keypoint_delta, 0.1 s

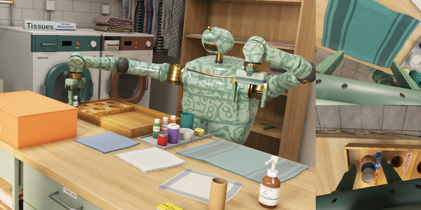R -399 482 2048, 0 100 -1, 48 1 88, 56. L 378 311 1528, 0 100 -1, -84 1 54, 110. Base. Camera 545, 2 22 97, 100 -8 0

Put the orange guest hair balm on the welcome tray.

R501471500498499499498500499 L500500500 B500500500
